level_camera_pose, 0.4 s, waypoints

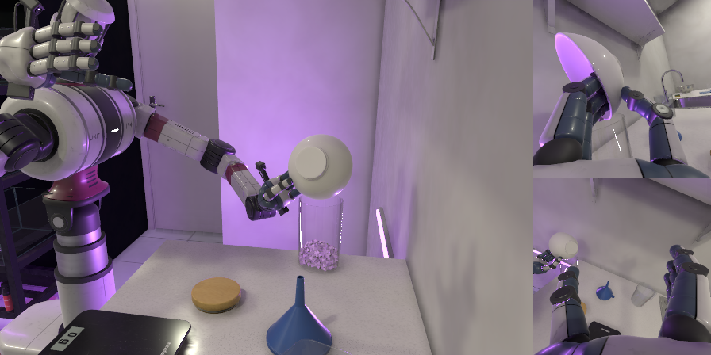R -234 22 625, 100 9 2, 5 -40 -92, 126, tips 0 -75 145, 23 74 147, 0 74 147, -23 74 147. L 55 282 896, 30 -56 -77, -82 26 -52, 0, tips 0 5 142, 23 -15 147, 0 -10 146, -23 -14 144. Camera 487, 0 29 96, 100 0 0
R442506406600509502505460408126t500500500i500500500m500500500r500500500 L514570474530444423418526448000t500500500i500500500m500500500r500500500

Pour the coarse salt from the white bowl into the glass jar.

L514570474531441425418523448000t500475483i500519491m500517491r500513495
